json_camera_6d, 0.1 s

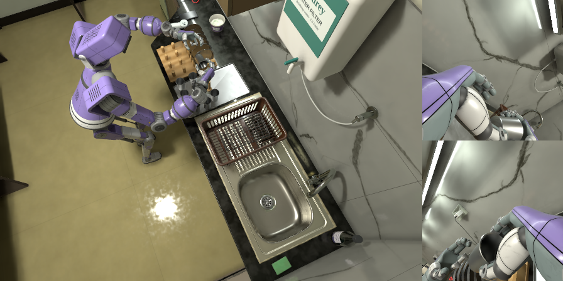R -50 -450 1480, -39 -79 46, 90 -44 2, 47, tips 14 14 125, 23 76 126, 6 75 125, -10 42 56. L -97 -558 1497, 38 87 -31, -92 37 -10, 64, tips 15 -7 125, 23 -86 126, 7 -86 126, -10 -41 66. Base. Camera 2293, -2 -35 -94
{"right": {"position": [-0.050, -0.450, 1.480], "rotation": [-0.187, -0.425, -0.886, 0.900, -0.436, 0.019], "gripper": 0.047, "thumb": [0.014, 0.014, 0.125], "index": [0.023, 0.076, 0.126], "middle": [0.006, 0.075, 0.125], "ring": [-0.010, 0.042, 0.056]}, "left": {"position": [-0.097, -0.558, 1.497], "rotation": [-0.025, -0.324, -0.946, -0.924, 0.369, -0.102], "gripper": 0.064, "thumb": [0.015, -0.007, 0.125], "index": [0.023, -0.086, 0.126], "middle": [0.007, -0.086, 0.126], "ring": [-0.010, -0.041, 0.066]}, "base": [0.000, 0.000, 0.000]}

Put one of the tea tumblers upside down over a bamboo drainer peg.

{"right": {"position": [-0.056, -0.462, 1.466], "rotation": [-0.064, -0.371, -0.927, 0.918, -0.387, 0.092], "gripper": 0.032, "thumb": [0.016, 0.030, 0.123], "index": [0.023, 0.067, 0.125], "middle": [0.006, 0.068, 0.124], "ring": [-0.010, 0.042, 0.056]}, "left": {"position": [-0.089, -0.539, 1.489], "rotation": [-0.027, -0.349, -0.937, -0.924, 0.367, -0.110], "gripper": 0.064, "thumb": [0.015, -0.007, 0.125], "index": [0.023, -0.086, 0.126], "middle": [0.007, -0.086, 0.126], "ring": [-0.010, -0.040, 0.066]}, "base": [0.000, 0.000, 0.000]}
